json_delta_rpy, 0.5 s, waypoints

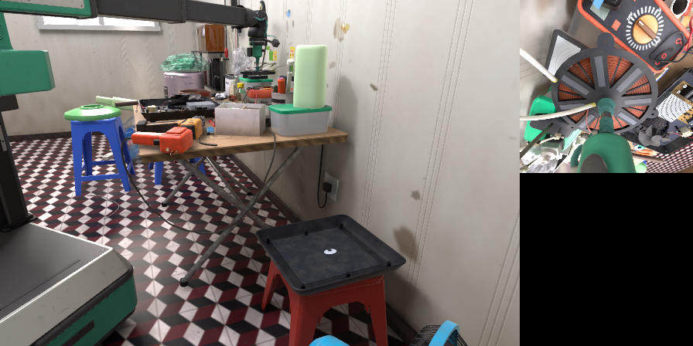R 327 962 683, 0 0 -100, 0 -100 0, 0. Camera 938 -361 772, -39 85 -35, 91 41 0

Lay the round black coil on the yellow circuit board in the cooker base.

{"arm": {"position": {"x": -123.1, "y": -159.7, "z": 9.0}}}
